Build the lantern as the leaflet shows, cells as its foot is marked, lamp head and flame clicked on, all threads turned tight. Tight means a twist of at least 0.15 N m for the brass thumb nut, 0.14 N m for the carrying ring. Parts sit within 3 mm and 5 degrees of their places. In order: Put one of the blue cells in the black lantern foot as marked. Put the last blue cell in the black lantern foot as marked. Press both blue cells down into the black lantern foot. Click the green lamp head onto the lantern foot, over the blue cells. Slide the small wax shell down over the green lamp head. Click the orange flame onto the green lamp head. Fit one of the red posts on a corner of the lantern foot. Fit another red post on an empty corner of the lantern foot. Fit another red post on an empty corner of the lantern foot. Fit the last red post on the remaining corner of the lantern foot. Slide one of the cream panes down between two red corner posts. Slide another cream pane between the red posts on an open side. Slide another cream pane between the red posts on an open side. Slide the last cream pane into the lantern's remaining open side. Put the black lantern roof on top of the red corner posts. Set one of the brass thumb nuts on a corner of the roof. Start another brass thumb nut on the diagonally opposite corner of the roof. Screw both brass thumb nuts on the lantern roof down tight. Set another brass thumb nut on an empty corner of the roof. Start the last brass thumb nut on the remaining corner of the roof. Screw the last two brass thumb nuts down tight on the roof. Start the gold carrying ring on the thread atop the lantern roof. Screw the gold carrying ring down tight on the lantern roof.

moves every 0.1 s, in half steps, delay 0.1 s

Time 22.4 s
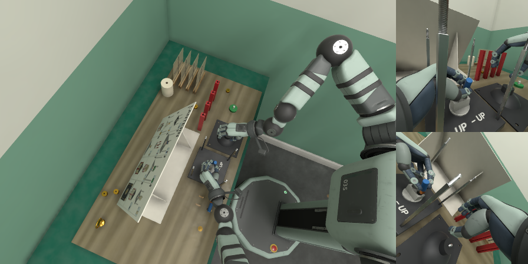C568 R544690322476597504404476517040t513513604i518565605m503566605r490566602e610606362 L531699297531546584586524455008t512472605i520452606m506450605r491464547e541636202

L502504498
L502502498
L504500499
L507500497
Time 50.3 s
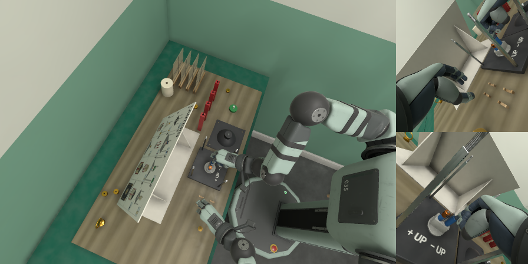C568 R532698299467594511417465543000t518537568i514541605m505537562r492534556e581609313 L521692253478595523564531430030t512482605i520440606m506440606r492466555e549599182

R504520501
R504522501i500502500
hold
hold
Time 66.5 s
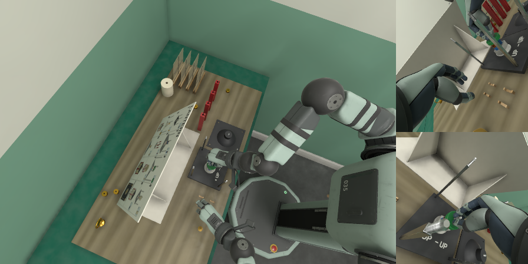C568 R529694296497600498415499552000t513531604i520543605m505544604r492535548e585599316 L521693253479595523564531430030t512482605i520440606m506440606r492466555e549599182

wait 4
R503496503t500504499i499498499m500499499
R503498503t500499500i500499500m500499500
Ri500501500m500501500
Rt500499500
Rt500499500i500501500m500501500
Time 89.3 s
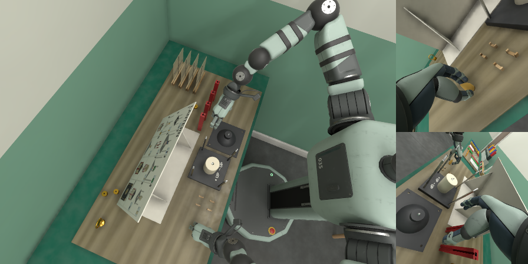C568 R536680338500600500440500420078t513494604i520584605m506585605r492534555e602598390 L519711235500600500593500462017t513475605i520445606m505446606r492466555e550600194

Lt500494500i500506500m500506500
Lt500499499i500506499m500501499
Lt500491497i499504498m500504498
Lt501482493i499507497m500507496r500500498
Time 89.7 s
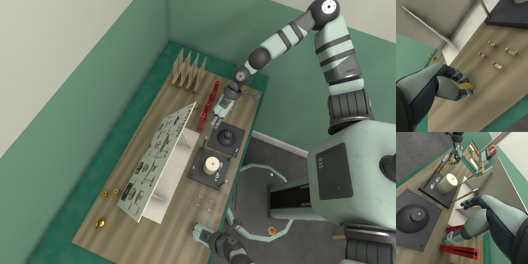C568 R536680338500600500440500420078t513494604i520584605m506585605r492534555e602598390 L519711235500600500593500462013t513474605i520449606m505448605r492466555e550600194

Lt502479492i498508497m500509496
Lt502484495i499507498m500507497r500500497
Lm500508497
Lr500500498
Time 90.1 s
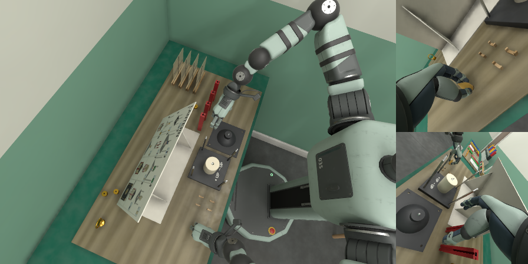C568 R536680338500600500440500420078t513494604i520584605m506585605r492534555e602598390 L519712235500600500593500462011t513472604i520449605m505448605r492466552e550600194

Lr500500498
L502498500
L502488500r500500498
L502474500
L502456509r500499498
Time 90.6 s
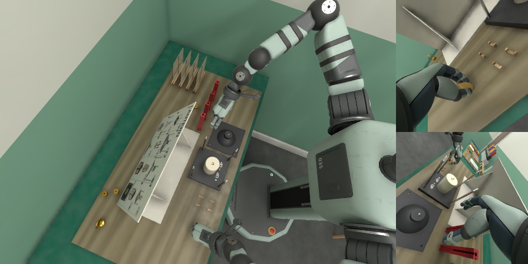C568 R536680338500600500440500420078t513494604i520584605m506585605r492534555e602598390 L519710235500600500593500463011t513472604i521449605m505448606r492466550e551598194

L505446522500504500500
L509440549500508500500
L514438573498512500500
L517436588498514500500r500499499
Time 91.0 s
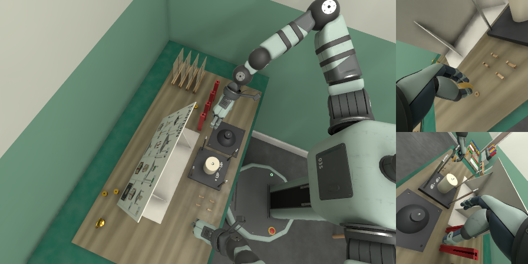C568 R536680338500600500440500420078t513494604i520584605m506585605r492534555e602598390 L520699242500600500591500459011t513472604i521449605m505448606r492465548e554587201

L518436592500516500500
L518434592500516500500e521454560
L519432590500516500500e526456557
L519432590500516500500
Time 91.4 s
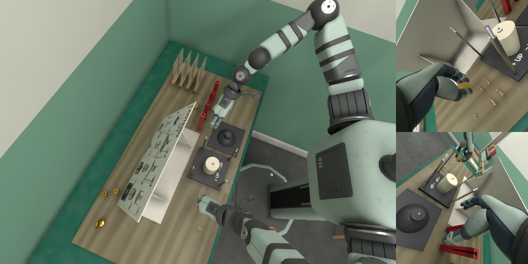C568 R536680338500600500440500420078t513494604i520584605m506585605r492534555e602598390 L524686261500600499586499449011t513472604i521449605m505448606r492464547e559577214

L518434592502516500500
L518434592502516500500
L516438592500516500500
L517460590500516500500
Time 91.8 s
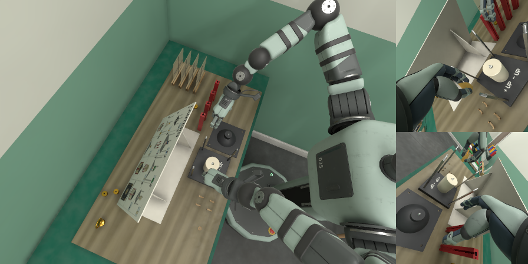C568 R536680338500600500440500420078t513494604i520584605m506585605r492534555e602598390 L527672280500600499580499440011t513472604i521449605m505448606r492464547e566569225

L517490582502514498500
L511534552502508498500
L504566519500504500500
L502572500
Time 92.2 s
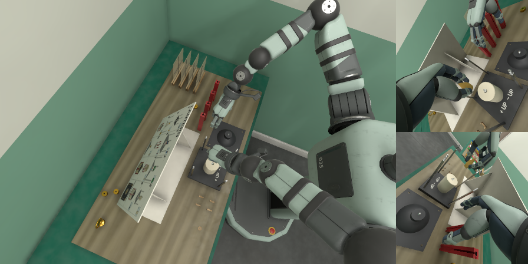C568 R537680338500600500440500420078t513494604i520584605m506585605r492534555e602598390 L530674295501600499575499434011t513472604i521449605m505448606r492464547e563573235

L503556497
L503534497
R502498498 L502518498
hold
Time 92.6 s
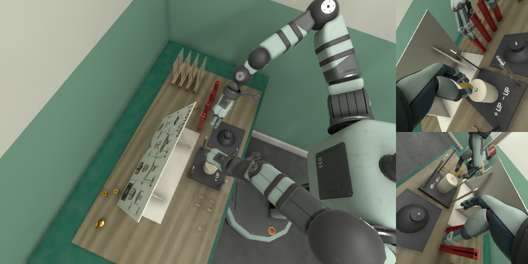C568 R536680338500600500440500420078t513494604i520584605m506585605r492534555e602598390 L530684295501600499575499433011t513472604i521449605m505448606r492464547e559579239

hold
L501498496t503486495i498508497
hold
hold
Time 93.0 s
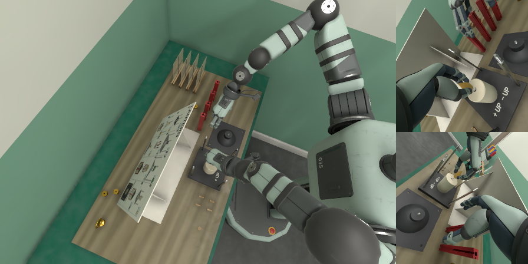C568 R536680338500600500440500420078t513494604i520584605m506585605r492534555e602598390 L530685295501600499575499433011t514472605i520449605m505448605r492464547e559579239

hold
L502500498502500500500
L503504497503500503500
L503506495505500503500
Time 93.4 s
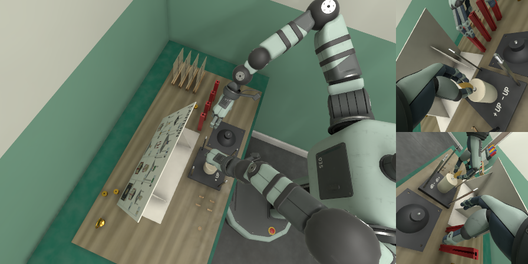C568 R536680338500600500440500420078t513494604i520584605m506585605r492534555e602598390 L530685295500600500575500433011t514472605i520449605m505449605r492464547e559579238

L503506497
L503506497
L500508498t500485495
hold
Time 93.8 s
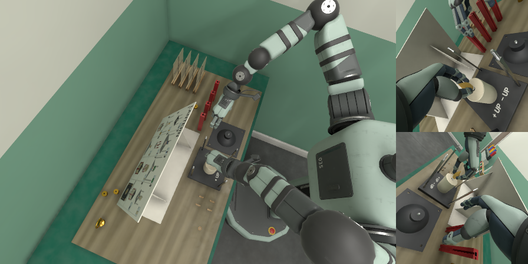C568 R536680338500600500440500420078t513494604i520584605m506585605r492534555e602598390 L530686295499600502575502433011t514472605i520449605m505449605r492464547e558580238

L502498498t500484494
Lt501482493i498509497m500508496
hold
hold
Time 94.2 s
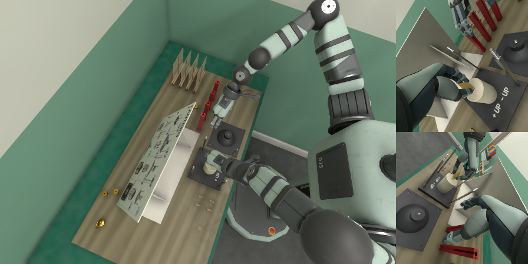C568 R536680338500600500440500420078t513494604i520584605m506585605r492534555e602598390 L530686295499600502575502433010t514472604i520449605m505449605r492464547e558580238

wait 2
Lt501483494r500499499
L501502496t501486495i499508497m499507497
L501506496
L501508496
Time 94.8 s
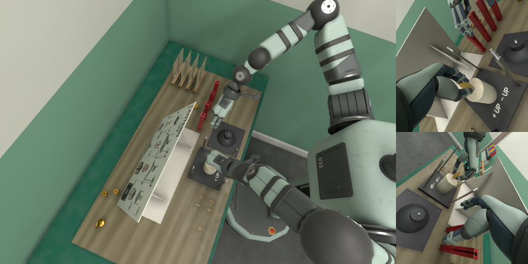C568 R536680338500600500440500420078t513494604i520584605m506585605r492534555e602598390 L530687295499600502574502433010t514472604i520449605m505449605r491463546e557581238

L501512496t501483494m500508497
L501514496498500500500t501481493i498509497m500508497
L501518496t501479492m500509497
L503520497i498509497
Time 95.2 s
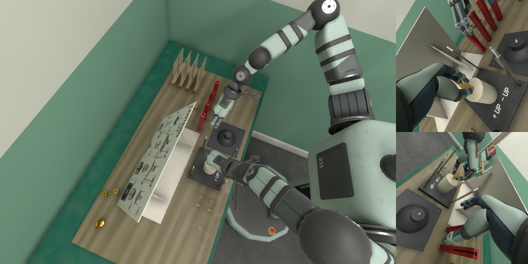C568 R536680338500600500440500420078t513494604i520584605m506585605r492534555e602598390 L530687295498600502575502433010t514472604i520450605m504449604r492463546e557581239

L503524495t501478491m500509496
hold
hold
hold
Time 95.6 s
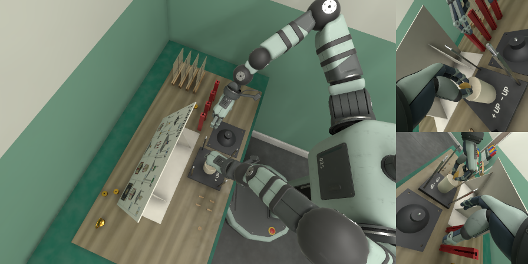C568 R536680338500600500440500420078t513494604i520584605m506585605r492534555e602598390 L530688295498600502575503433010t513472604i520450605m504449604r492463546e557582239

L503516497
Lt502475489i498510496m500511495
L500512498t503475489i498512496m500513495
L501510496i498512495m500513494
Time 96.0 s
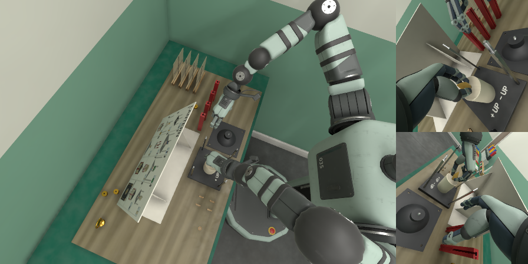C568 R536680338500600500440500420078t513494604i520584605m506585605r492534555e602598390 L530690295499600501574502433009t513471604i520450605m504448605r492463546e556583239

L501512496
L501514496i497513495
hold
hold
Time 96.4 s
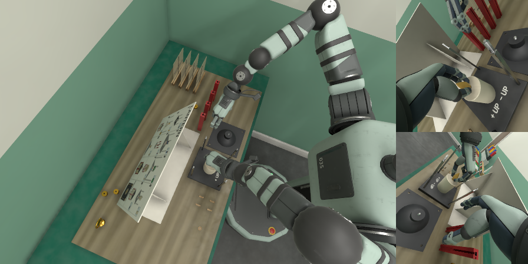C568 R536680338500600500440500420078t513494604i520584605m506585605r492534555e602598390 L530690295499600501575502433008t513470603i521450605m504449605r492463546e556583240

hold
L503504495t503479492i497510497m501512495
L503498495500500500500t502483494i497508497m501510496
L503496495t502486495i498507497m501509496
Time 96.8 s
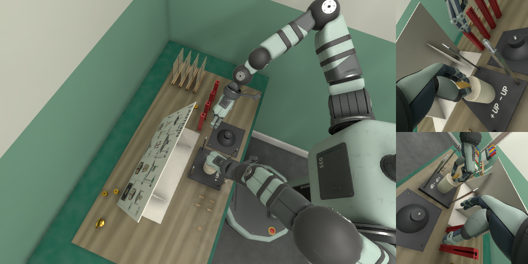C568 R536680338500600500440500420078t513494604i520584605m506585605r492534555e602598390 L530690295499600501574502433009t513470604i521449605m504448605r492463546e556583239

L501496496t501489496i498507497m500508496
Lt501490497i499506498
Lt501491498m500507497
Lt501491498i499505499
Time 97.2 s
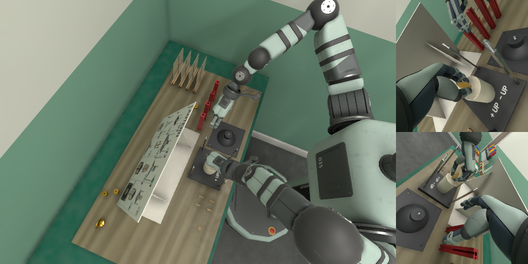C568 R536680338500600500440500420078t513494604i520584605m506585605r492534555e602598390 L530690294499600501574502433010t513471604i520449605m505448605r492463546e556583239

hold
Lt501492497
hold
Lt501492498
hold
R503496497500502500500t500503500i500498500m499499500 Lt500494499i499504499m500505498
R503482497500508500500t500507500i500494500m499495500 Lt500498499i500501499m500501499
R502462498500516500500t500510500i500491500m500492500 L502500498t500500499i500499500m500499500
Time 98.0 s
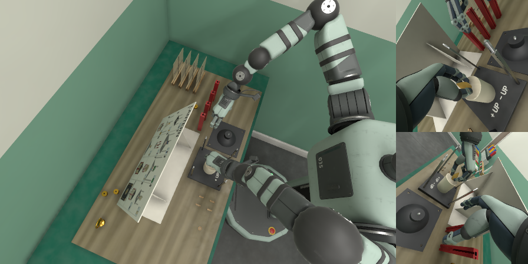C568 R536680338500600500439500421075t513496604i520583605m505584605r492534555e603597390 L530690294499600501574502433011t514472605i521449605m505448606r492463546e556583239

R502440498500528500500t500511500i500490500m500490500 Lt500500499
R501424496500536500500t500511500i500490500m500489500 Lt500501500i500499500m500499500
R501404496500546500500t500506500i500490500m500489500 Lt500501500i500499500m500499500
R500394498502552500500t500506500i500495500m500493500 L503496497t500503500i500497500m500497500
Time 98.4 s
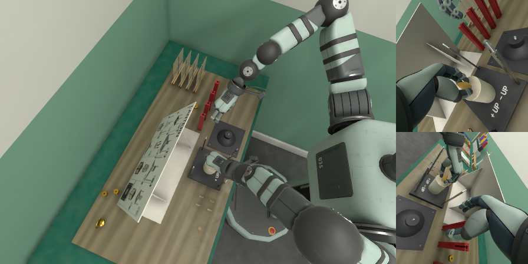C568 R536667338500600500424500435050t513508604i520571605m505572605r492534555e609591390 L530690295499600501575502433014t514473604i521447605m505446606r492463546e556583239

R498408500502556500500t500505500i500495500m500495500 L503486497t500507500i500492500m500493499r500501502
R490440500500558500500m500496500 L503472497t499510500i500488499m500491499r500501504
R477494503500558500500t500501500i500499500m500498500 L501452496t499510500i499490500m500491500r500501504
R464542506500556500500t500505500i500497500m500496499r500500499e438482466 L500438490r500501505
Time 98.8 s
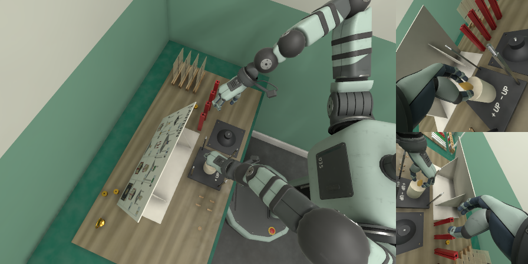C568 R535651339499600500404500471039t513513604i520565605m505565605r492534555e611581383 L530686294499600501575502433030t513481604i521438605m505439605r492464549e559579237

R457576509500556500500t500499500i500499500m500499500r500500501 L494430464500502500500t500504500r500501504
R453586508500556502500t500504500i500497500m500498500r500500499 L487426438498504500500m501499500r500501504
R458582505500552502500t500499500i500501500m500501500r500500501 L484428415498506500500r500501503
R464570504500544502500 L483428404498506500500
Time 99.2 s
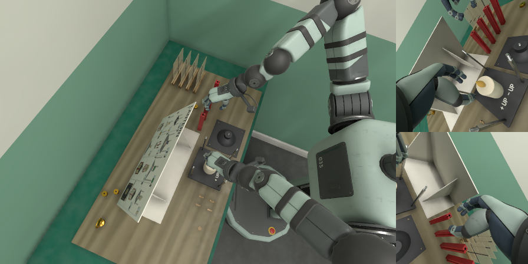C568 R525666341500600500401500511035t513515604i520563605m505563605r492534555e592581373 L528671286499600500573501432039t513486604i520434605m505434605r492466554e566569222

R472556504500536502500 L481430401498506500500
R481544504500528502500 L482432406498506500500
R489528504500518500500 L485438413498506500500
R493514503500510500500 L486446423
